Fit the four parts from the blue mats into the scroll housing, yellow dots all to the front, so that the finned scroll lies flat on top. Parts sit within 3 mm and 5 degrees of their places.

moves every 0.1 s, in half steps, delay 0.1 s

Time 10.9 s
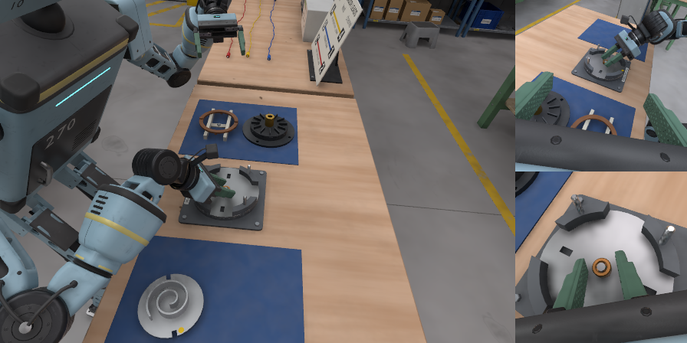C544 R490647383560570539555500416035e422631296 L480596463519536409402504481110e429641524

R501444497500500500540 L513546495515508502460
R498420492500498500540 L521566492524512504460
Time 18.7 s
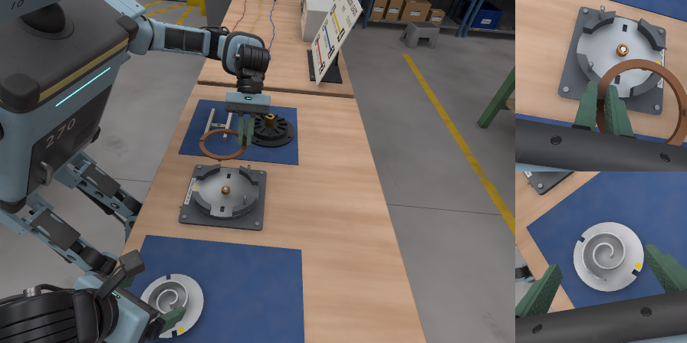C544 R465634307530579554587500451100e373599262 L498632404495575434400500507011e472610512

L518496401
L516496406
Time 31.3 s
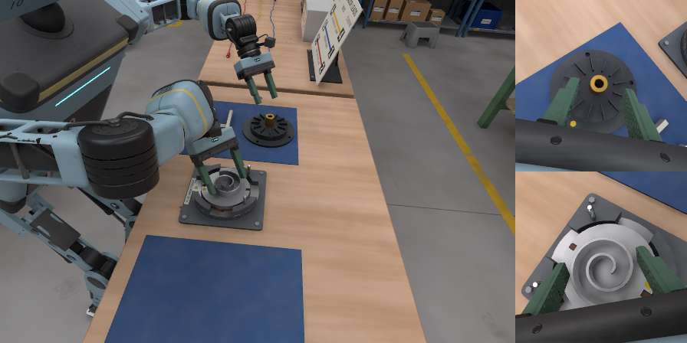C544 R491640380540578452423500436082e455576334 L514629457540575448421500438052e440589542

R497438437501486502500e471432429 L516550481
R496456412501482502500 L507546489
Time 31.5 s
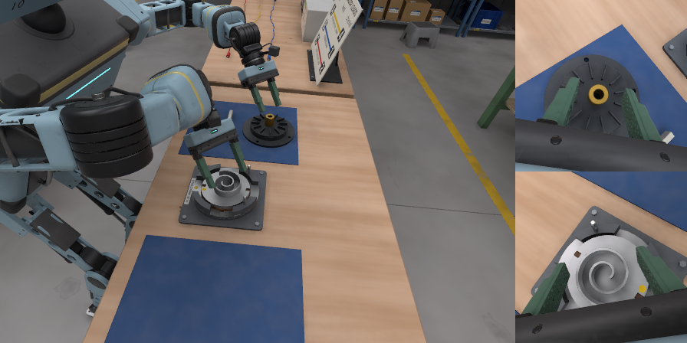C544 R491632378541578453425500434082e453567332 L517634454540576448422500438052e444594540

R493480399500478500500 L502540496
R492490393500476500500 L500522500
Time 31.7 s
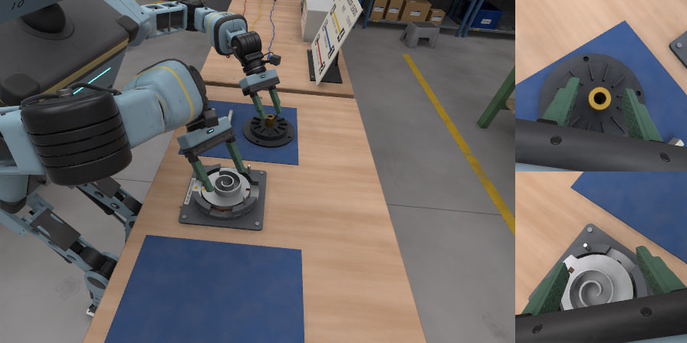C544 R490627368544578456430499429082e449562321 L518639452541576449422500438052e446596539

R494490392500476500500
R494490392500476500500
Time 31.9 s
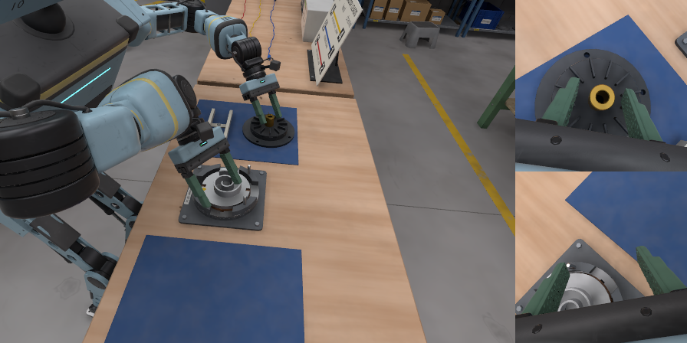C544 R489626357548578460436500423082e443560308 L518642452541576449422500438052e446597539

R492490393500476500500 L500500500
R492490393500476500500
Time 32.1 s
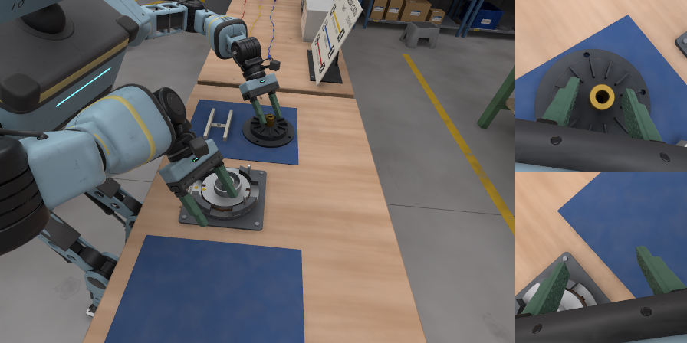C544 R488625345551578465444500417082e435561295 L518642452541575449422500438052e446597539

R494490392500476500500
R493490395500476500500e388518418
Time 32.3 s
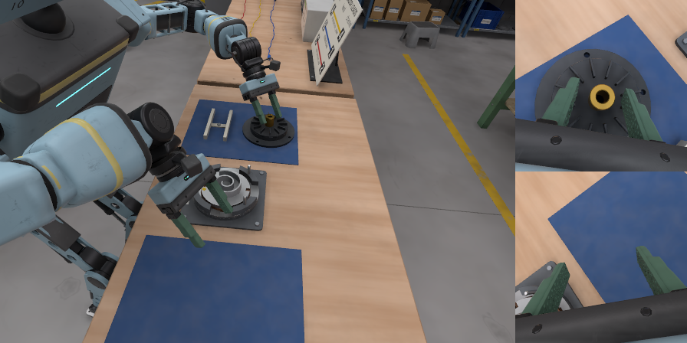C544 R487624334554579470452500412082e424562283 L518642452541575449422500438052e446597539

R493490399500478500500e390518433
R495492421499482498500e411516453
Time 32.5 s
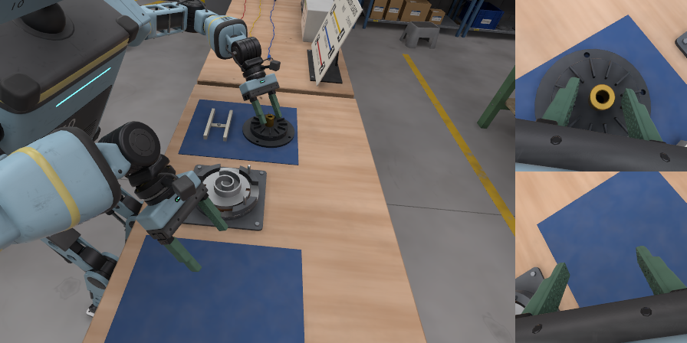C544 R486623322556579475460500408082e412564274 L518642452541575449422500438052e446597539

R497496444499488498500e442518474
R499496471500494500500
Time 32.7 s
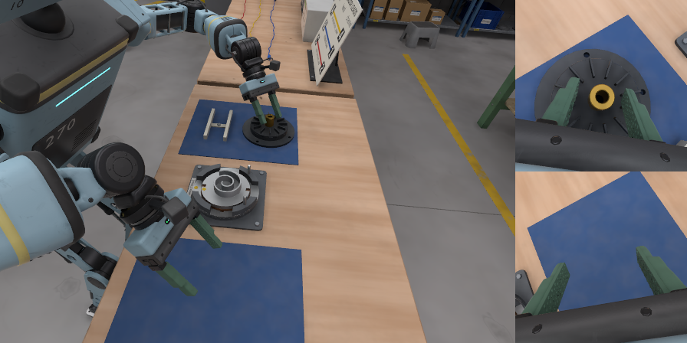C544 R485622313559578479466500406082e402566269 L518642452541575449422500438052e446597539

R500498488
hold
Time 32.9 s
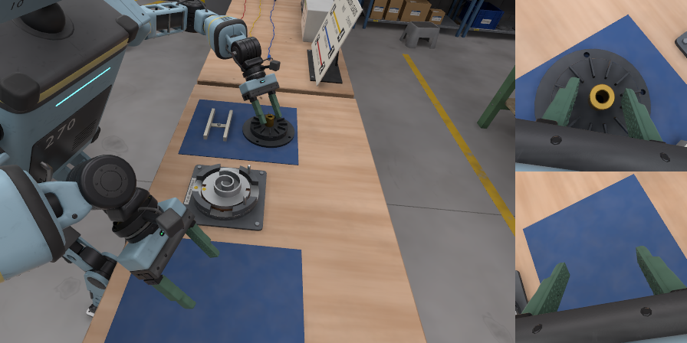C544 R485622309559578481469500405082e398568267 L518642452541576449422500438052e446597539

hold
L500500500502500499460
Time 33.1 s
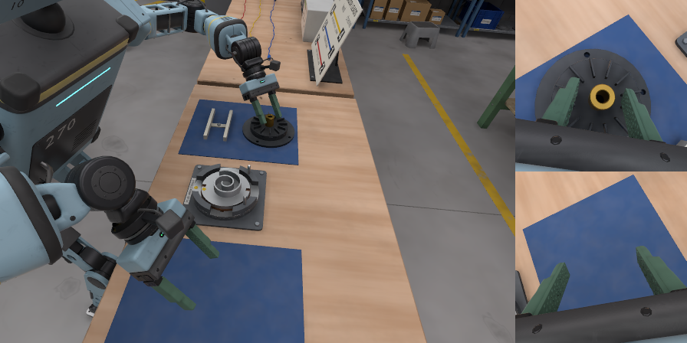C544 R485621309559578481469500405082e397568267 L518642452541576449422500438052e446597539

L500500500502500499460
L499500498500500500460
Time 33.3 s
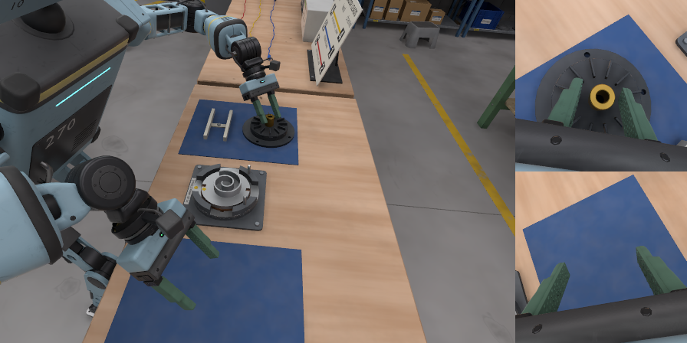C544 R485621309559578481469500405082e398568267 L518642452541576449422501438038e446597539

L500500500500500500469
hold
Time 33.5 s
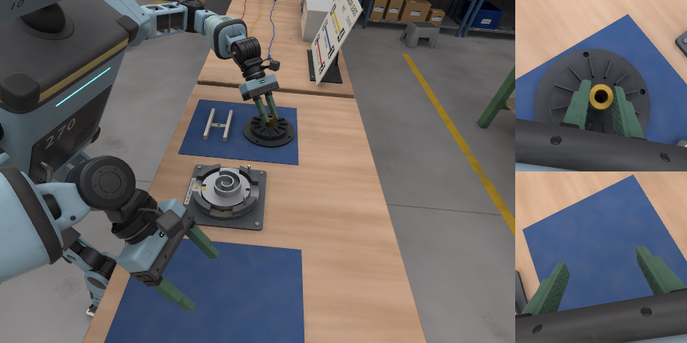C544 R485622309559578481469500405082e398568267 L518642452541576449422500438026e446597539

hold
L500496500
L500474500
L499444498500498500500
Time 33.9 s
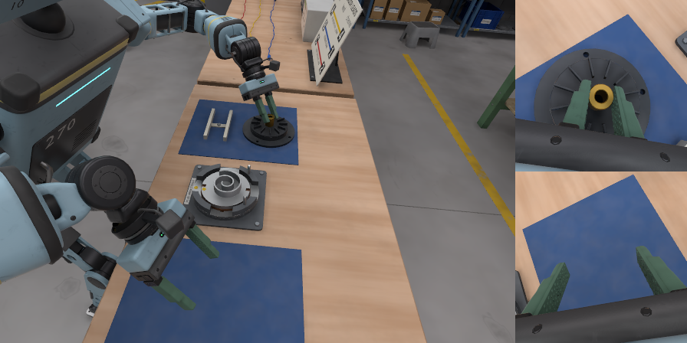C544 R485622309559578481469500405082e398568267 L518642452541576449422500438026e446597539

R499500498 L496416486499492498500
L487408470499486498500e520488490
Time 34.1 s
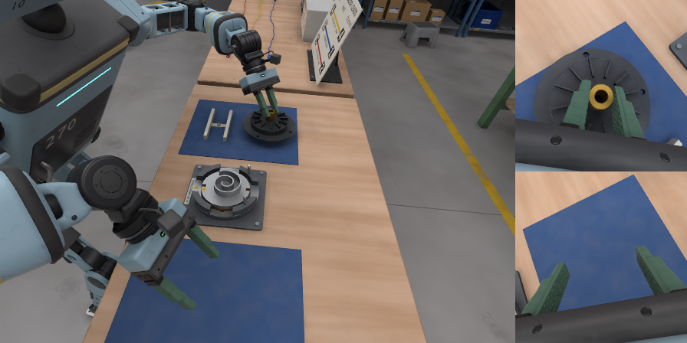C544 R485622309559578481469500405082e398568267 L518635452541576450423500437026e446596539

L479434450499476498500
L475468435499468498500
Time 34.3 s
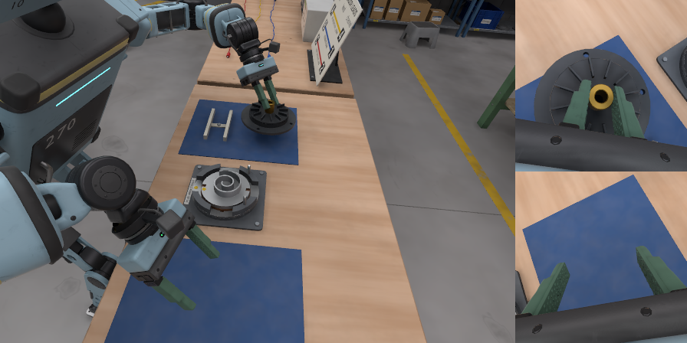C544 R485622309559578481469500405082e398568267 L516626448545576453427501432026e448595538

L473492428497464499500
L475496427497464499500
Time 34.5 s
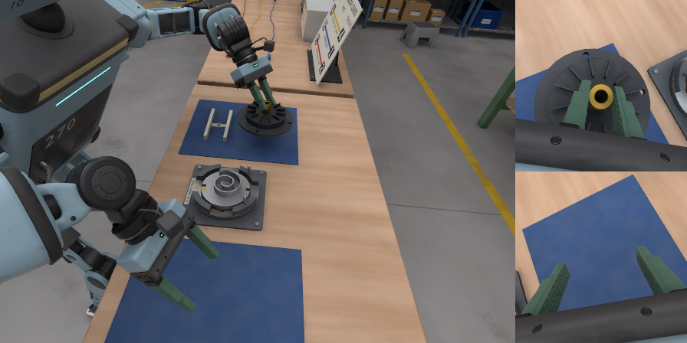C544 R485622309559578481469500405082e398568267 L514624441551576459437501423026e454597534

L473498428498464501500
L470498427498464501500
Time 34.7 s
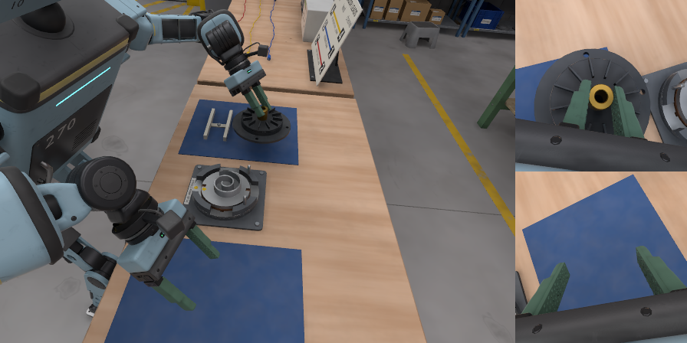C544 R485622309559578481469500405082e398568267 L511624433556576466448501415026e462602526

L470498427499464498500e577526387
R498500501500498500500 L470498427499464498500e571510385
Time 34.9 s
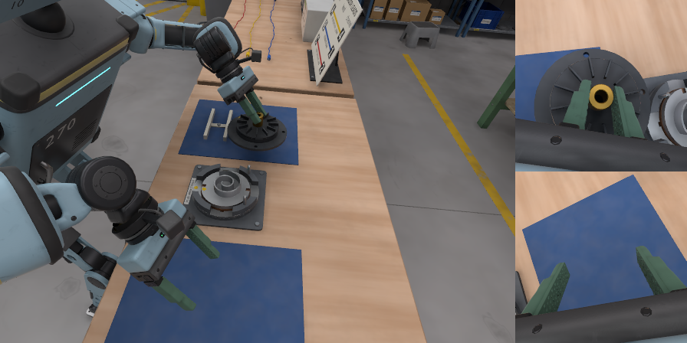C544 R485622309559578481469500405082e398568267 L508624425560576474460500408026e470607515

L470498427498464501500e564488380
L470498430498464501500e555470381
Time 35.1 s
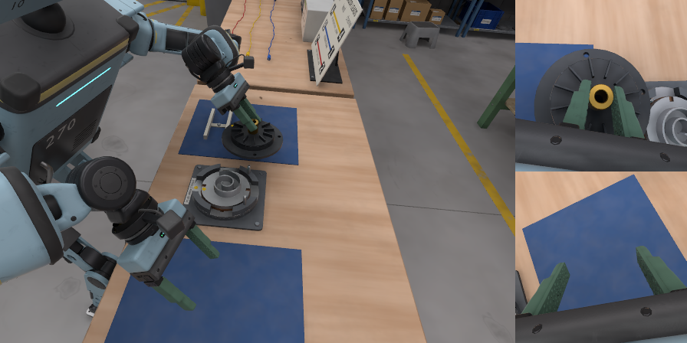C544 R485622309559578481470500405082e397568267 L504625417564575483473500404026e478608502

L470498430500464500500e545462377
L467498429500464500500e539440381
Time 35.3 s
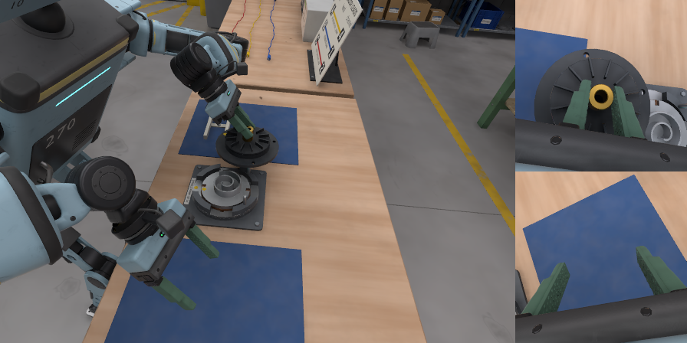C544 R485622309559578481470500405082e397568267 L501625410565575491487500401026e484605489

L466496427500466500500e528408383
L467496429499464498500e516398386
